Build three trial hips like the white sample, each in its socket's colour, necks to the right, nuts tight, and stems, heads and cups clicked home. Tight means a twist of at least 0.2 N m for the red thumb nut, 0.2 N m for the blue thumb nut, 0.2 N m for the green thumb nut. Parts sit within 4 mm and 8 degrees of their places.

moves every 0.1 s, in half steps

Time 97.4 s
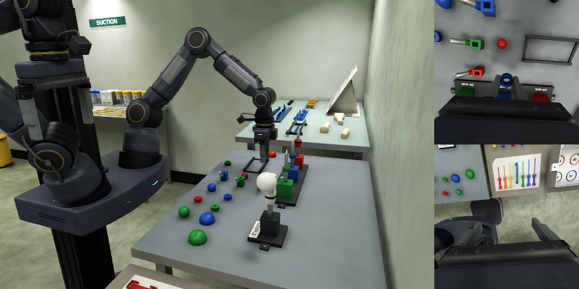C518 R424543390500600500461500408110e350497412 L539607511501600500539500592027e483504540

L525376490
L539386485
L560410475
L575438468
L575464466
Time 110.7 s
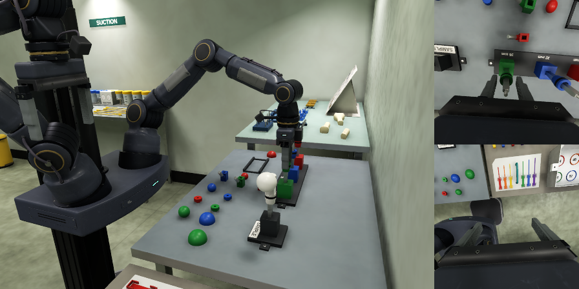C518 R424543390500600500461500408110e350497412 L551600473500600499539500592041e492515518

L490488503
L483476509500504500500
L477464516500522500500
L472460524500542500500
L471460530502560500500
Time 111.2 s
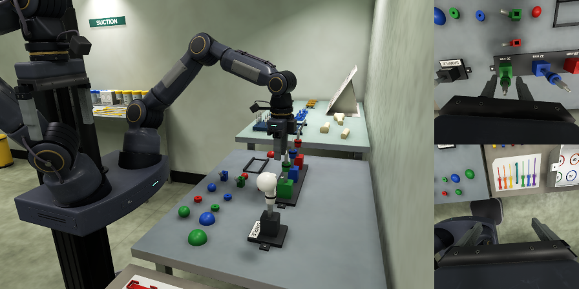C518 R424543390500600500461500408110e350497412 L545593477500600499558500581041e488510523

L473466530502570500500
L475482530500574500500
L475498530500574500500
L475520530500574500500
L475542530500574500500
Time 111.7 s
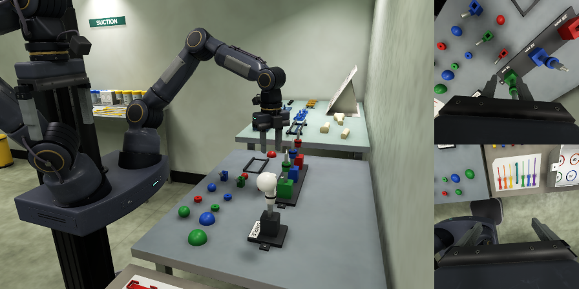C518 R424543390500600500461500408110e350497412 L539593484500600500597500526041e485505533

L475564532502576500500
L475576530502572500500
L478578524500564500500
L482572521500552500500
L489552513500532500500
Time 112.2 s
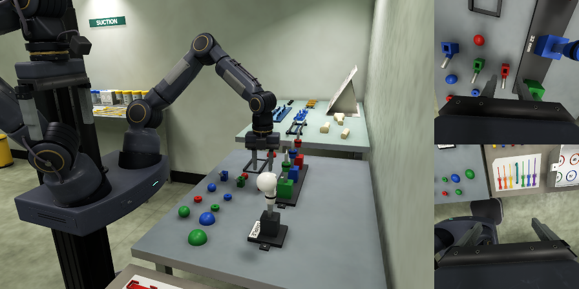C518 R424543390500600500461500408110e350497412 L534612491500600501595500469041e489510539

L493534507500514500500
L498514504
L498504502500502500500
hold
hold
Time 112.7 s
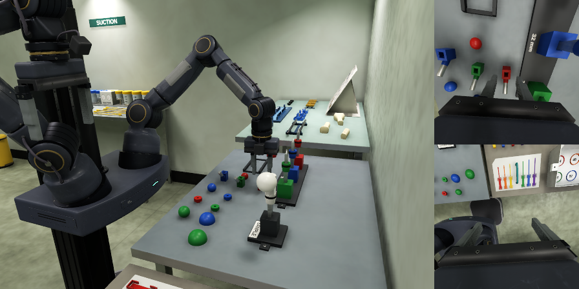C518 R424543390500600500461500408110e350497412 L533615491500600501594500465041e490511539

L498506502500498500500
L498514502
L498528502498498500500
L498538502
L498538502
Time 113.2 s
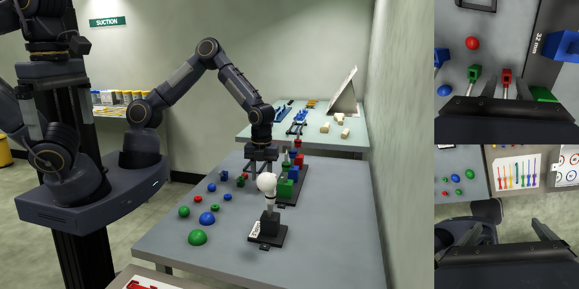C518 R424543390500600500461500408110e350497412 L533622492500600500594500466041e492514538

L498530500500500500460
L500518500e512514501
L498512502
hold
hold
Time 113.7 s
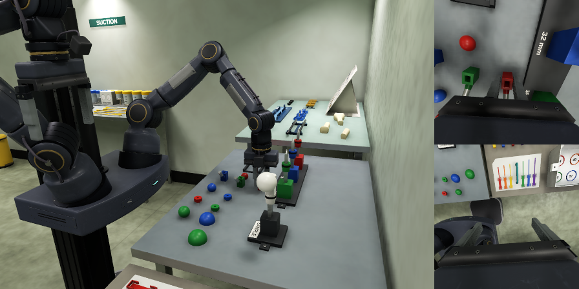C518 R424543390500600500461500408110e350497412 L533626492500600500594500466021e495517538

L500498500
hold
hold
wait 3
L498486502
L500472502
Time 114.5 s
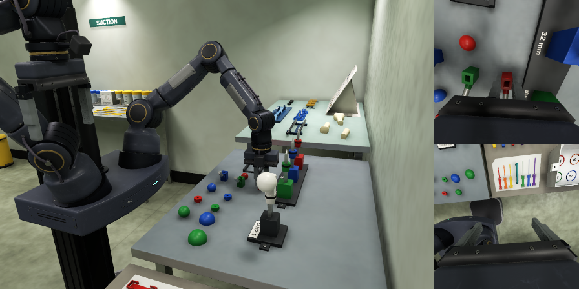C518 R424543390500600500461500408110e350497412 L533625491500600500594500466021e495516538

L504448504
L509426511
L522408524
L535406537500502500500
L550412548
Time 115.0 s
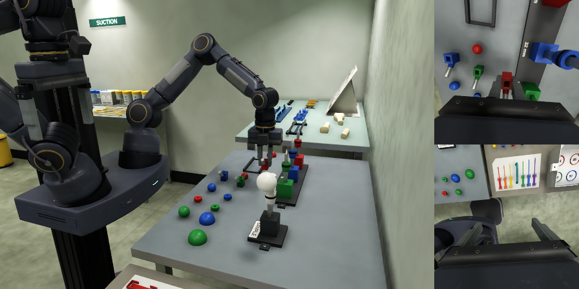C518 R424543390500600500461500408110e350497412 L538606496500600500594500466021e488509543

L560418557500502500500
L565430565
L571436570500502500500
L572442572500504500500
L572446572
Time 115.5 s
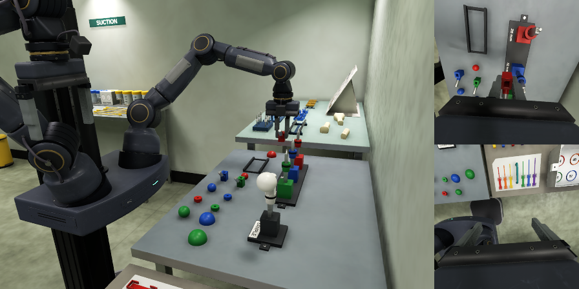C518 R424543390500600500461500408110e350497412 L556587513500600499593500463021e488511548

L571454568502502500500
L571460568502502500500
L559476559
L544492546500502498500
L526506526
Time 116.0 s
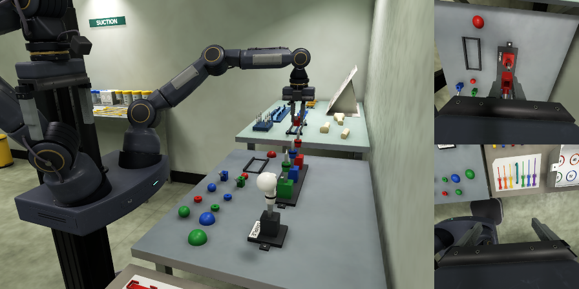C518 R424543390500600500461500408110e350497412 L573579529499600500592501461021e497521547

L511514511
L502510502
hold
hold
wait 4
L496498498
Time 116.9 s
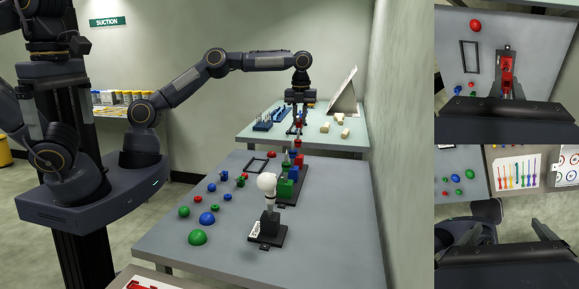C518 R424543390500600500461500408110e350497412 L574581531500600500592500461021e498523547

hold
L498498500
hold
hold
L496502502
L496506502
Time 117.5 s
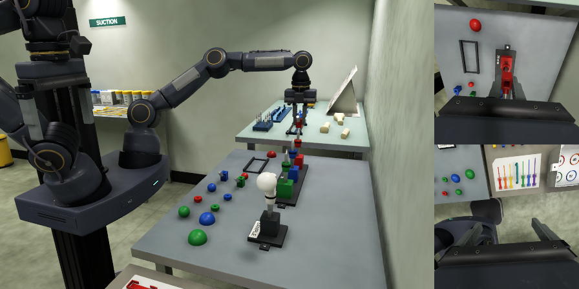C518 R424543390500600500461500408110e350497412 L574582530500600500592500461021e498523547

L496514502
L498522502
L498532502
L498538502
L498536502
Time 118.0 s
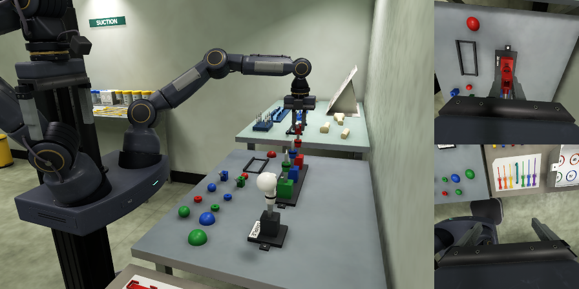C518 R424543390500600500461500408110e350497412 L574589531500600500592500461021e498524548

L498530500
L498520500
L498512500
L498502502
hold
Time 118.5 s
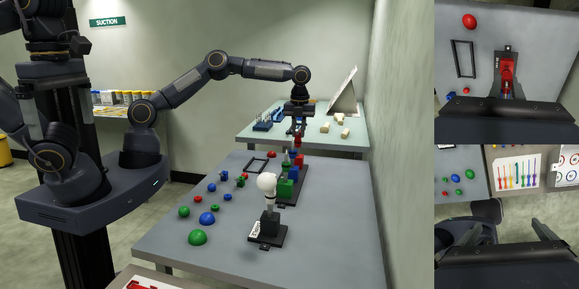C518 R424543390500600500461500408110e350497412 L574594531500600500592500461021e499525549

hold
hold
L498498500500500500515
L498496500
hold
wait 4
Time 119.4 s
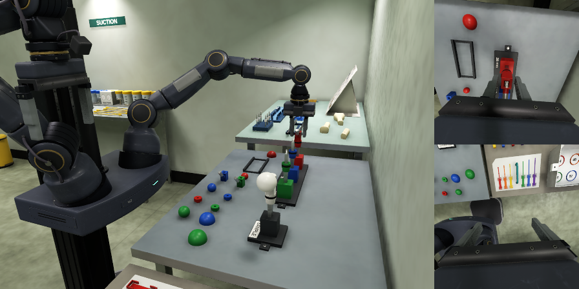C518 R424543390500600500461500408110e350497412 L574594531500600500592500461036e499525549

L498486502
L498468500
L490442497
L478426494500500500506
L455432490
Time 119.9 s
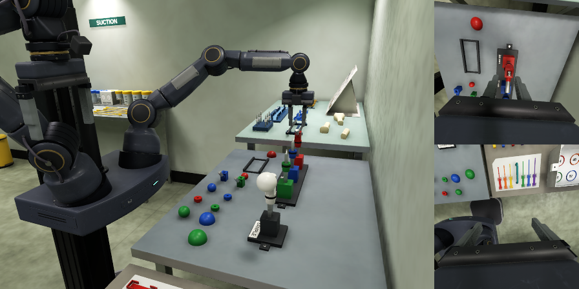C518 R424543390500600500461500408110e350497412 L571581530500600500592500461036e496520548

L431452484
L407484480
L392516475500498500500e429438534
L390540475
L392552475
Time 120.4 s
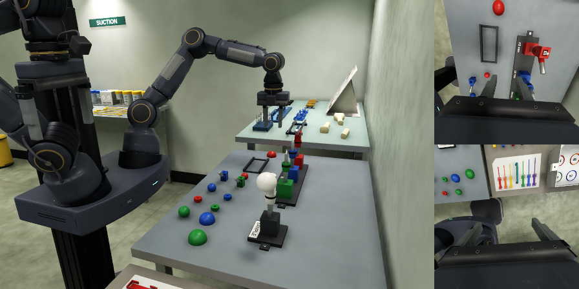C518 R424542390500600500461500408110e350497412 L546583524501600500593500462042e479504555

L394560475
L395564477
L397564478
L397564478
L399566478500500500500
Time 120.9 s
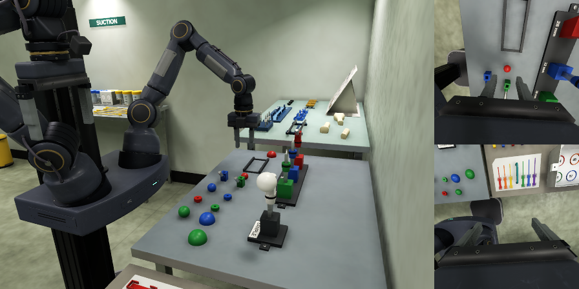C518 R424543390500600500461500408110e350497412 L518601517500600500593500462042e468497557

L407564480
L417558481
L435548485
L460536493
L478526496
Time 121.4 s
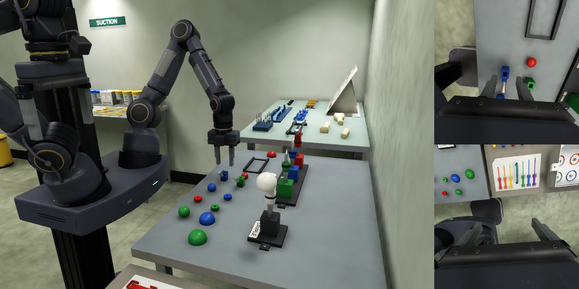C518 R424543390500600500461500408110e350497412 L502614513501600500593500462042e469497554

L492512499
hold
hold
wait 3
L502500502
hold
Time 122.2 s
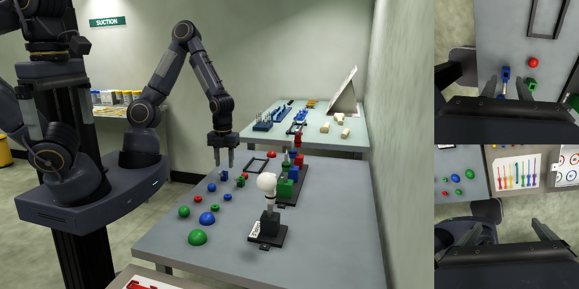C518 R424543390500600500461500408110e350497412 L501615513500600500593500462042e470497554

hold
hold
L498506502
L496514502
L496528502
L496536502
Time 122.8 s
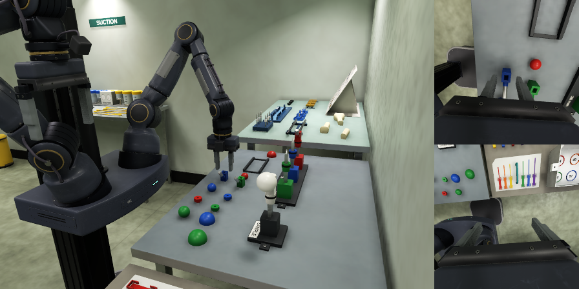C518 R424543390500600500461500408110e350497412 L501620514500600500593500462042e473499553

L498536500
L498530500500500500460
L498522502500500500460
L498512502500500500460
hold
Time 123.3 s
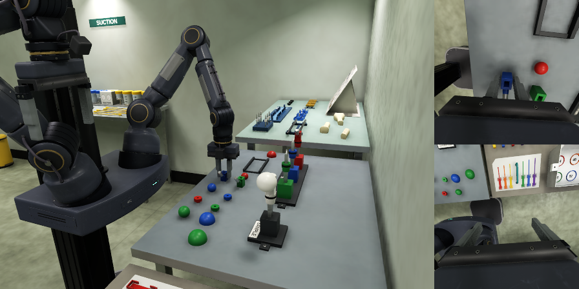C518 R424543390500600500461500408110e350497412 L501626514500600500593500462022e479502551

L498500500500500500471
hold
hold
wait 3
L500488502
L502472500
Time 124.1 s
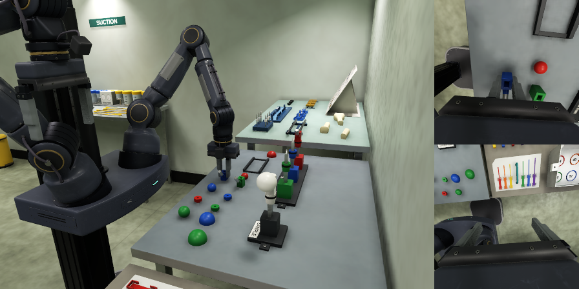C518 R424543390500600500461500408110e350497412 L501625513500600500593500462021e478502551

L510448499
L524428496
L549418492
L571416488
L586422485
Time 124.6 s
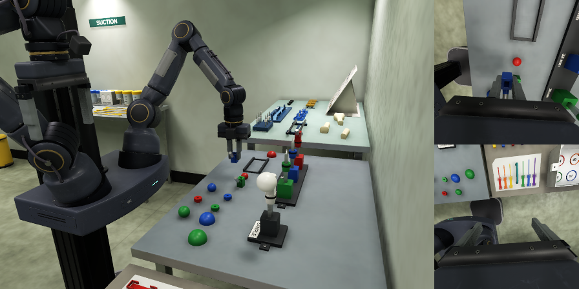C518 R424543390500600500461500408110e350497412 L514605511500600500593500462021e470497554

L592428483
L594434482
L596436482
L600438482500502498500
L600442480
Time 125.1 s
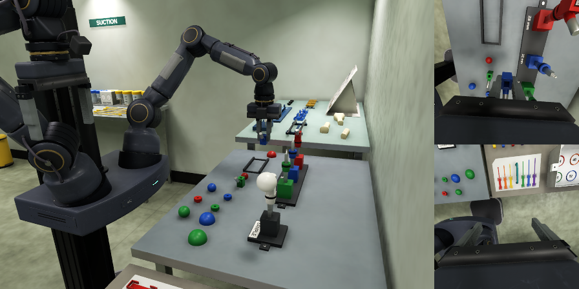C518 R424543390500600500461500408110e350497412 L540588506499600500592501461021e479502550

L596448482
L596452484
L581468487
L563484487
L539502493
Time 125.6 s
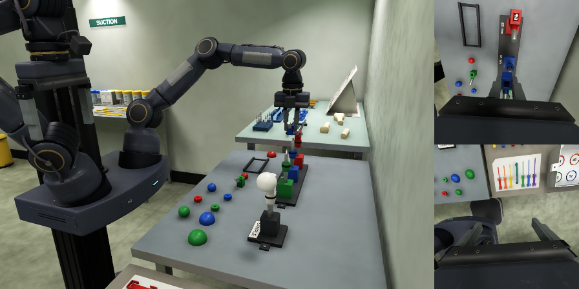C518 R424543390500600500461500408110e350497412 L561579502500600500592501461021e492513540

L516512499
hold
hold
L498498500
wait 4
L496498502
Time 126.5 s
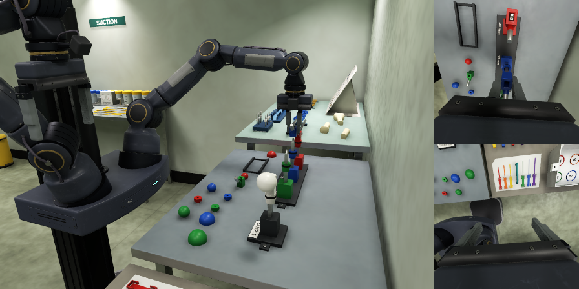C518 R424543390500600500461500408110e350497412 L562581502500600500592500462021e493515539

hold
L498498502
hold
hold
L500502500
L500508500
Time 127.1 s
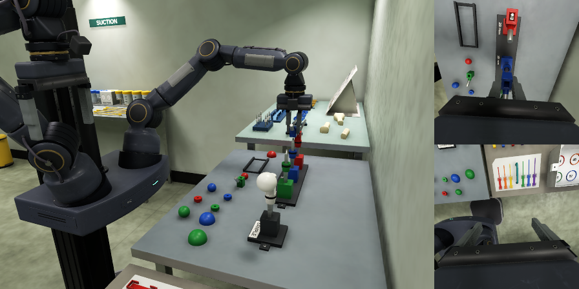C518 R424543390500600500461500408110e350497412 L562582502500600500592500462021e493515539

L500516502e507512507
L498524502e507512509
L498532500
L498538500
L498536500
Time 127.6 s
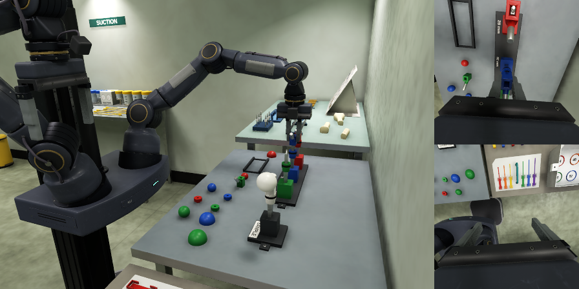C518 R424543390500600500461500408110e350497412 L562590502500600501592500462021e495517540

L498530502
L500520502
L498512502
L498506500
hold
hold
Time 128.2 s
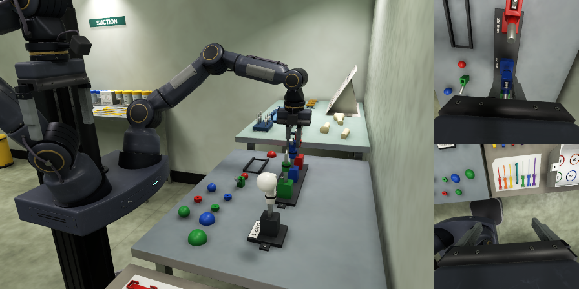C518 R424543390500600500461500408110e350497412 L562594502500600500592500462021e496519541

L498498502500500500515
hold
hold
hold
hold
L500498500
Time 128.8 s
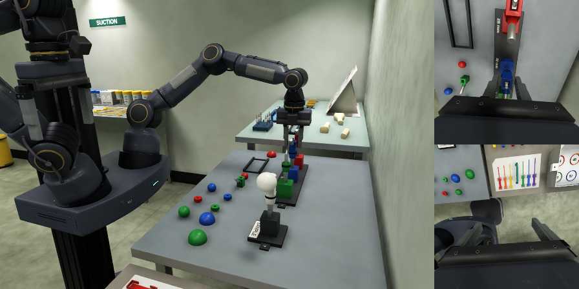C518 R424543390500600500461500408110e350497412 L562594502500600501592500462036e496519541

hold
hold
hold
L498484502
L496466502
L486442499498502500500
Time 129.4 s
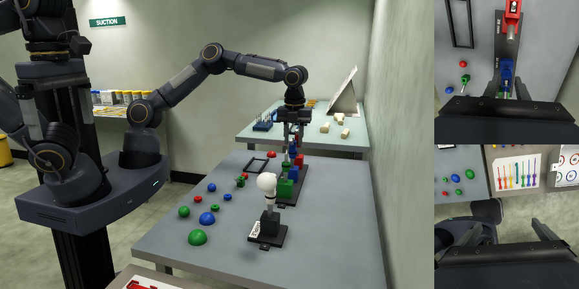C518 R424543390500600500461500408110e350497412 L562591502500600501592500462036e495518540

L472428500498502500506
L444442497500504500500
L418470495500506500500
L398506496500506500500
L388534497500508500500
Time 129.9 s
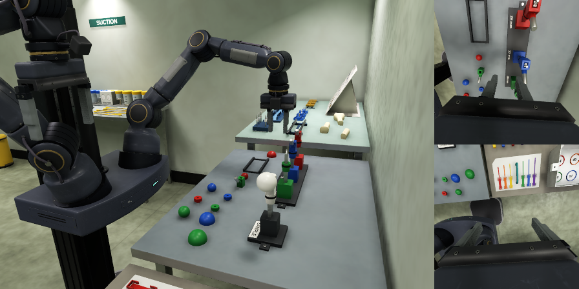C518 R424543390500600500461500408110e350497412 L545581501501600500591499458042e483505546

L390554495500508502500
L394568495500508502500
L410582497500506502500
L422594498500504500500
L444592497498504500500
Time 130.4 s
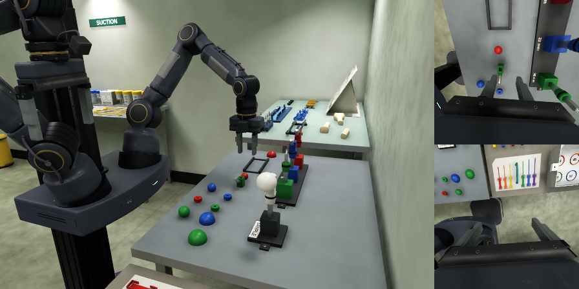C518 R424543390500600500461500408110e350497412 L520601499500600500588500452042e476500550

L468580499
L486558501
L494534500
L498516500
L498504502
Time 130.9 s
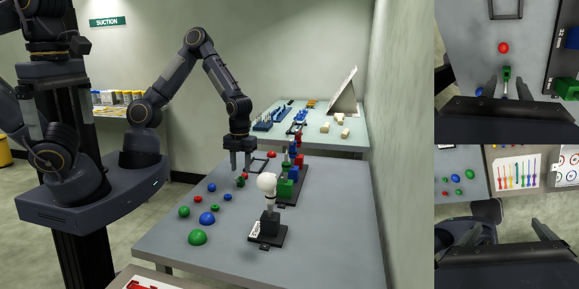C518 R424543390500600500461500408110e350497412 L516615499500600499587499451042e482504547

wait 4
L500498500
hold
hold
hold
L500506502
